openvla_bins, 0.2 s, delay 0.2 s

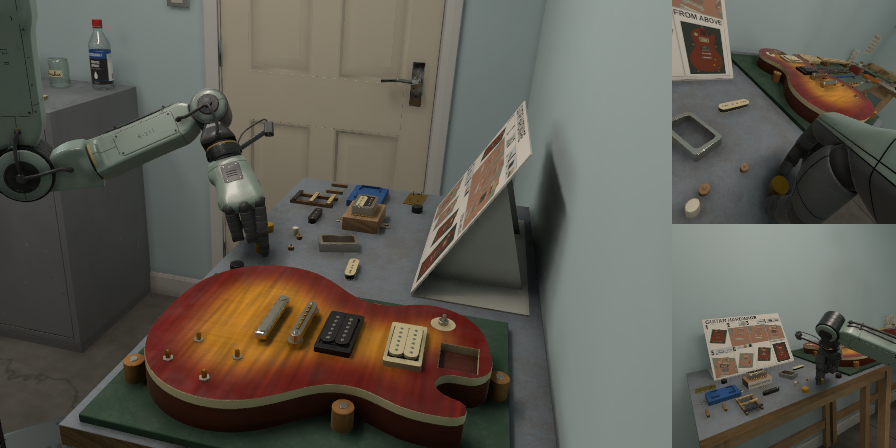R -140 33 1127, 18 88 44, 27 39 -88, 18, tips 20 30 149, 20 83 150, 7 52 89, -14 48 79. Base. Camera 498, 5 -92 -39

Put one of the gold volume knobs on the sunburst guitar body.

128 128 128 128 128 128 26 128 132 128 128 124 128 128 128 128 128 128 128 128 128 128
